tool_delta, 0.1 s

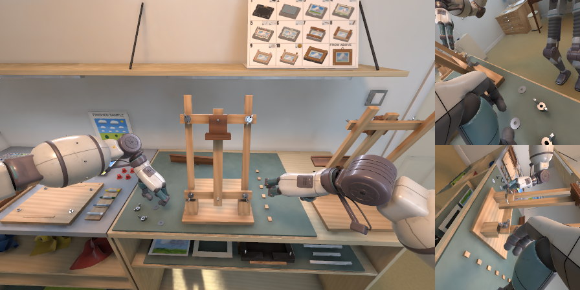R 238 438 428, 15 81 57, -96 -3 29, 78, tips 21 9 153, 34 107 155, 9 107 154. L -251 559 504, -1 100 0, -90 -1 43, 20, tips 24 -30 133, 25 -86 135, 9 -54 93. Base. Head 0 30. Camera 1445, 0 50 87, 100 0 0

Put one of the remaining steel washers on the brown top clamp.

R500500500t500500500i500500500m500500500 L503498516500499501501t500500499i500500500m499500499 B500500500
